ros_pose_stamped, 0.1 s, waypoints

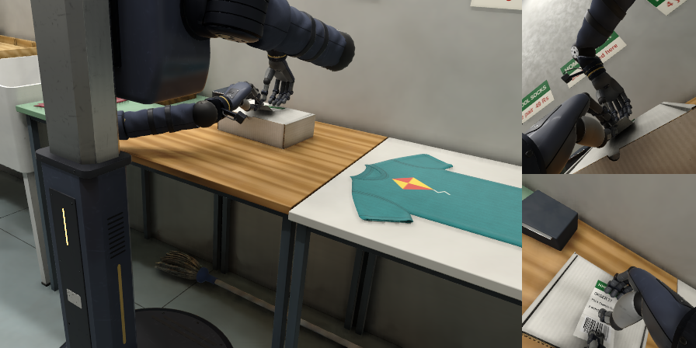R 584 10 107, -33 13 -93, 94 -7 -34, 30, tips 15 24 124, 21 70 125, 4 69 125, -13 70 121, -28 72 109. L 516 5 104, 86 -7 -50, -50 1 -87, 0, tips 15 -39 124, 24 -50 125, 7 -49 125, -10 -43 56, -22 -42 51. Base. Camera -635 -730 445, 79 48 -39, 54 -84 6
right_pose: {position: {x: 0.5837, y: 0.0100, z: 0.1074}, orientation: {x: -0.727, y: -0.662, z: 0.081, w: 0.164}}
right_gripper: {position: 0.0301}
right_thumb: {thumb_x: 0.0147, thumb_y: 0.0243, thumb_z: 0.1243}
right_index: {index_x: 0.0209, index_y: 0.0695, index_z: 0.1251}
right_middle: {middle_x: 0.0040, middle_y: 0.0692, middle_z: 0.1249}
right_ring: {ring_x: -0.0126, ring_y: 0.0697, ring_z: 0.1214}
right_little: {little_x: -0.0280, little_y: 0.0719, little_z: 0.1091}
left_pose: {position: {x: 0.5158, y: 0.0053, z: 0.1039}, orientation: {x: -0.595, y: 0.629, z: -0.374, w: 0.334}}
left_gripper: {position: 0.0000}
left_thumb: {thumb_x: 0.0154, thumb_y: -0.0389, thumb_z: 0.1243}
left_index: {index_x: 0.0235, index_y: -0.0502, index_z: 0.1253}
left_middle: {middle_x: 0.0067, middle_y: -0.0487, middle_z: 0.1248}
left_ring: {ring_x: -0.0103, ring_y: -0.0426, ring_z: 0.0556}
left_little: {little_x: -0.0220, little_y: -0.0420, little_z: 0.0508}
base: {forward: 0.0000, left: 0.0000, turn_left: 0.000}

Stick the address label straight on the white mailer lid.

right_pose: {position: {x: 0.5825, y: 0.0101, z: 0.0919}, orientation: {x: -0.725, y: -0.665, z: 0.078, w: 0.159}}
right_thumb: {thumb_x: 0.0148, thumb_y: 0.0240, thumb_z: 0.1244}
right_index: {index_x: 0.0208, index_y: 0.0696, index_z: 0.1251}
right_middle: {middle_x: 0.0040, middle_y: 0.0689, middle_z: 0.1247}
right_ring: {ring_x: -0.0125, ring_y: 0.0696, ring_z: 0.1213}
right_little: {little_x: -0.0279, little_y: 0.0718, little_z: 0.1091}
left_pose: {position: {x: 0.5158, y: 0.0046, z: 0.1044}, orientation: {x: -0.593, y: 0.631, z: -0.371, w: 0.337}}
left_gripper: {position: 0.0001}
left_thumb: {thumb_x: 0.0126, thumb_y: -0.0535, thumb_z: 0.1189}
left_index: {index_x: 0.0217, index_y: -0.0424, index_z: 0.1217}
left_middle: {middle_x: 0.0056, middle_y: -0.0420, middle_z: 0.1213}
left_ring: {ring_x: -0.0098, ring_y: -0.0412, ring_z: 0.0566}
left_little: {little_x: -0.0213, little_y: -0.0411, little_z: 0.0518}
base: {forward: 0.0002, left: 0.0000, turn_left: 0.000}
